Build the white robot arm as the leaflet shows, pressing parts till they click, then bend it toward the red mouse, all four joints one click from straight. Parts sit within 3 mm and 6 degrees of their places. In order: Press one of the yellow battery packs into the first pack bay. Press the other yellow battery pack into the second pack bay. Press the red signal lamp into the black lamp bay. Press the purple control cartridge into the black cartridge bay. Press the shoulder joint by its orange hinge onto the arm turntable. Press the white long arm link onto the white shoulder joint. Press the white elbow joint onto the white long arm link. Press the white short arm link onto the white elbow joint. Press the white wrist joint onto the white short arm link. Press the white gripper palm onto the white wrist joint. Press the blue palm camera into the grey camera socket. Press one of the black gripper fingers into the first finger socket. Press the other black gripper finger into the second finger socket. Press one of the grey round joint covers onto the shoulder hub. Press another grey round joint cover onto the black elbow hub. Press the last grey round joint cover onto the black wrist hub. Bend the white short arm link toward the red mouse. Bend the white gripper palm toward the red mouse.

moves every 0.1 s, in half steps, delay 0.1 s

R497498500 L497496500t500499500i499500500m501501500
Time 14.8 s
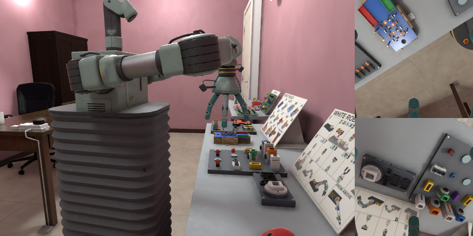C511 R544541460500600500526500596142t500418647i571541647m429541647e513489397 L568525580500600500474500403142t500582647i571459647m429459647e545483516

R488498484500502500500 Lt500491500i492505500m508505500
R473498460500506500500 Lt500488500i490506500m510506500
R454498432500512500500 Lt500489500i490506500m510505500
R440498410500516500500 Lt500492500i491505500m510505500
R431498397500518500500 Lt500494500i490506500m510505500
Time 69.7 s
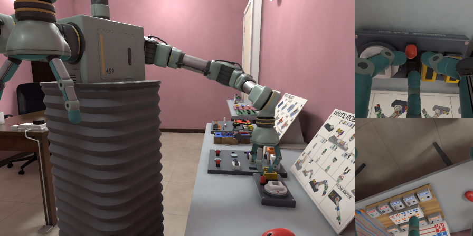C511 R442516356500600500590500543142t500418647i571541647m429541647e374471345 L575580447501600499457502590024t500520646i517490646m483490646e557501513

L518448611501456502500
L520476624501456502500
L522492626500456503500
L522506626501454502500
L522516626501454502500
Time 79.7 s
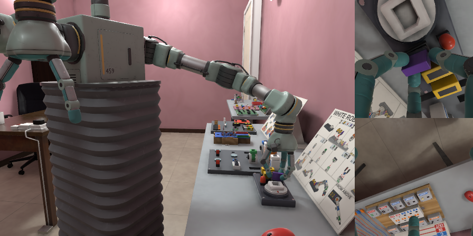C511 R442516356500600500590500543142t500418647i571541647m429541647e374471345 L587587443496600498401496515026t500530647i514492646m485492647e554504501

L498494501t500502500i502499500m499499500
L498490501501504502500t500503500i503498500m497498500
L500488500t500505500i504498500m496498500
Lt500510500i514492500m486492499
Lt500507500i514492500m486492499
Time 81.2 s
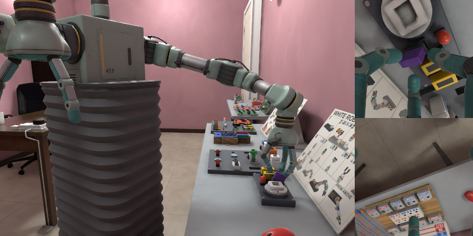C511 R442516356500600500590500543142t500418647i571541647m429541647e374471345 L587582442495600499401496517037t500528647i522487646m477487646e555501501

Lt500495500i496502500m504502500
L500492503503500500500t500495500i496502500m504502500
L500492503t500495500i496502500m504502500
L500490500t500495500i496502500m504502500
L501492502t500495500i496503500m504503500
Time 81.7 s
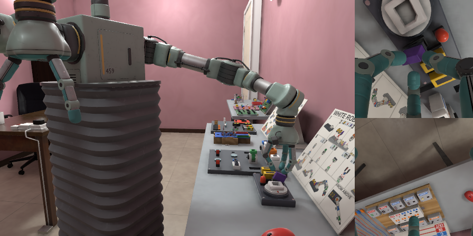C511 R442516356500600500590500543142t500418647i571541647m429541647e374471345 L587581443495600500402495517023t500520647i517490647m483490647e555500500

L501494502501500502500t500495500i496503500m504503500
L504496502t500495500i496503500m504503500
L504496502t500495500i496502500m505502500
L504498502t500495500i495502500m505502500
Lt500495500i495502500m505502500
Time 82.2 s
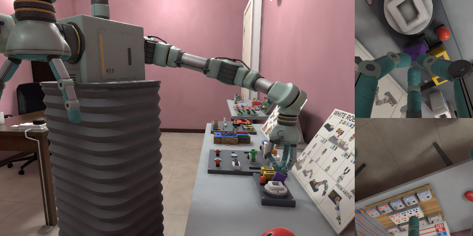C511 R442516356500600500590500543142t500418647i571541647m429541647e374471345 L588580442494600501402494517009t500512647i511494647m489494647e555500499

Lt500495500i495503500m505503500
Lt500495500i495503500m505503500
Lt500496498i495503497m505503497
Lt500492496i489506494m511506494
L498500501t500495497i494504496m506504496
L498504501t500495498
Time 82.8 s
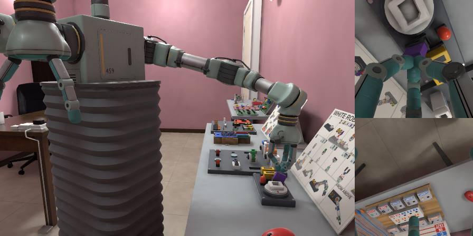C511 R442516356500600500590500543142t500418647i571541647m429541647e374471345 L588580442494600501402494517000t500507647i506496647m494496647e554500499

L498506501500502503500
L498504504
L498502504500500500500
L495502504
L494504505
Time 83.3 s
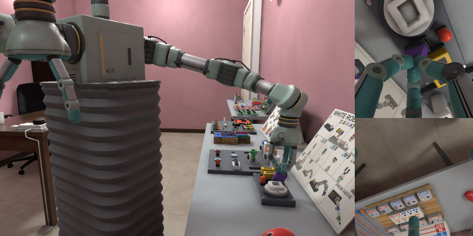C511 R442516356500600500590500543142t500418647i571541647m429541647e374471345 L588581442494600501402494517000t500507647i506496647m494496647e554501497

L494506505
L494506505t500496498
L494506505
Lt500484490i480512485m520512485
L496506505t500473480i467519468m533519468
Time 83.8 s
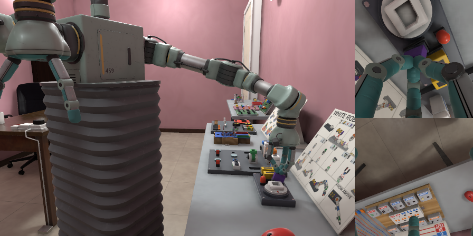C511 R442516356500600500590500543142t500418647i571541647m429541647e374471345 L587582442494600501402494517000t500506646i506496647m494496647e554502498

Lt500468473i461523456m539523456
Lt500473479i466520465m534520465
Lt500473479i465521464m535521464
L498504504t500470475i462522458m538522458
L498506504t500469475
L496508505i462523458m538523458
L496512505
L495514506
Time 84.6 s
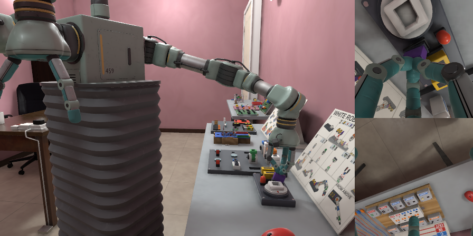C511 R442516356500600500590500543142t500418647i571541647m429541647e374471345 L587583442494600501402494517000t500504645i505496646m495496646e554502498

L494518505
L492520506
L494520505
L494522505
L494522505
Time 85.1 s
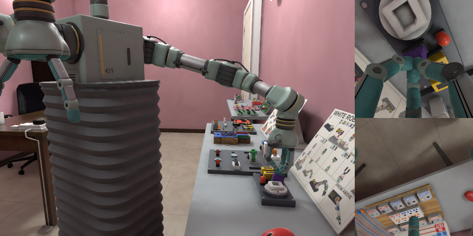C511 R442516356500600500590500543142t500418647i571541647m429541647e374471345 L587583442494600501402494517000t500504645i505496646m495496646e554502498

L493524508
hold
L498518507
hold
hold
L496520505
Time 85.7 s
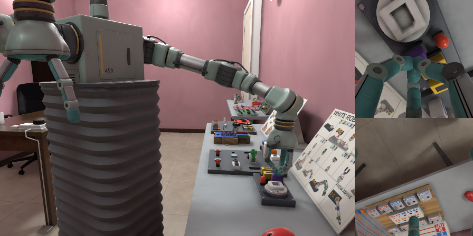C511 R442516356500600500590500543142t500418647i571541647m429541647e375471345 L586584442494600501402494517000t500505645i505497645m495497645e554503498

L495522506
L495524506t500470477i464521462m536521462
L495522506t500476482i469518471m531517471
L498514507t500481487i475514479m525514479e498502494
L498504507t500487491i482509487m518509487
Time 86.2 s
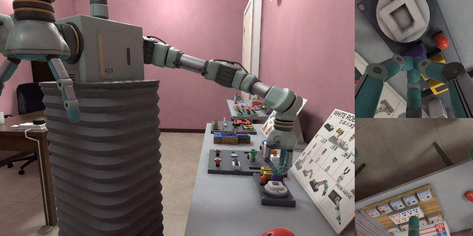C511 R442516356500600500590500543142t500418647i571541647m429541647e375471345 L586584442495600501402495517000t500505645i505497645m495497645e554503499

L498492507t500494496i490505494m510505494
L496482505t500500499i498500499m502500499
L496482505i498501499m502501499
hold
hold
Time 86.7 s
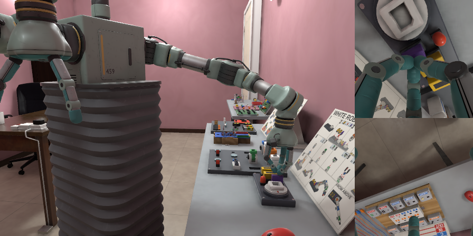C511 R443516356500600500590500543142t500418647i571541647m429541647e374471345 L586582443494600501402494517000t500508646i507496646m493496646e555501500

L498496501
Lt500501501i500500501m500500501
hold
Lt500519499i504497500m496497500
L498496504t500520501i503498500m497498500
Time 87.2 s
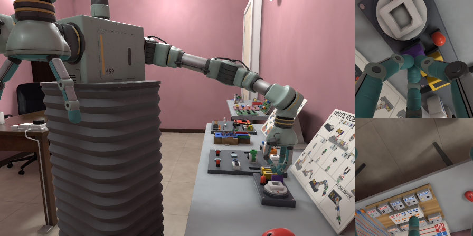C511 R442516356500600500590500543142t500418647i571541647m429541647e374471345 L585582443494600501402494517002t500510646i507496647m492496647e555500500

L498496504t500523501
Lt500527501i501500500m499500500
Lt500526500m501500500
Lt500518499i499501500m501501500
hold
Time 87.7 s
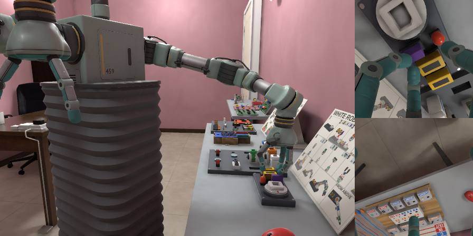C511 R442516356500600500590500543142t500418647i571541647m429541647e374471345 L585582443494600501402494517033t500550647i510494647m490494647e555500500

hold
hold
Lm501500499
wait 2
L501474512500510500500
L506452525500524500500
L514446549498546501500
L520460570498564501500
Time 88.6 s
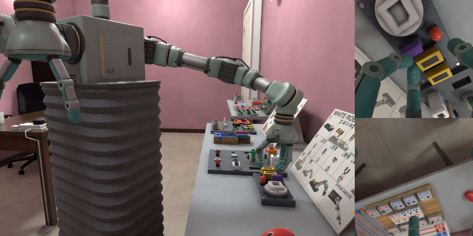C511 R442516356500600500590500543142t500418647i571541647m429541647e374471345 L586578444494600502403494523034t500555647i509495647m492495646e556498503

L523478585500576500500
L526490588500580500500
L526500588500580500500
L527502590500580500500
L527504590500580500500
